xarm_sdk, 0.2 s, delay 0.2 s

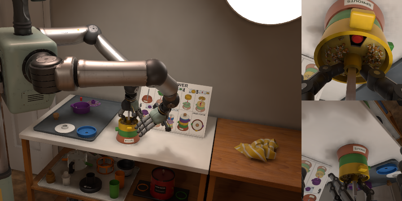R 604 -85 168, -4 54 -84, -100 -7 0, 126, tips 0 -75 145, 23 74 147, 0 74 147, -23 74 147. L 593 123 121, 13 30 -94, -94 34 -2, 19, tips 0 20 144, 23 -84 143, 0 -16 146, -23 -78 145. Base. Camera -217 -1292 937, 51 76 -39, 84 -53 6
right.set_servo_cartesian([604.3, -85.3, 167.8, -179.8, 33.0, -85.9])
right.set_gripper_position(850)
right.move_thumb(0.0, -75.3, 145.1)
right.move_index(23.0, 73.7, 146.7)
right.move_middle(0.0, 73.7, 146.7)
right.move_ring(-23.0, 73.7, 146.7)
left.set_servo_cartesian([592.6, 123.0, 121.0, -178.7, 19.3, -109.8])
left.set_gripper_position(125)
left.move_thumb(0.0, 19.9, 144.3)
left.move_index(23.0, -84.4, 142.9)
left.move_middle(0.0, -16.4, 146.0)
left.move_ring(-23.0, -78.1, 145.3)
base.move(0.0, 0.0, 0.0)

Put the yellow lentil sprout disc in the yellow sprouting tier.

right.set_servo_cartesian([604.4, -85.1, 167.8, -179.8, 32.9, -85.9])
right.move_index(23.0, 73.6, 146.8)
right.move_middle(0.0, 73.6, 146.8)
right.move_ring(-23.0, 73.6, 146.8)
left.set_servo_cartesian([592.0, 123.5, 100.6, -178.7, 19.3, -109.8])
left.set_gripper_position(26)
left.move_thumb(0.0, 8.5, 139.7)
left.move_index(23.0, -89.5, 140.3)
left.move_middle(0.0, 2.6, 138.0)
left.move_ring(-23.0, -78.7, 144.5)
base.move(0.2, -0.1, 0.0)
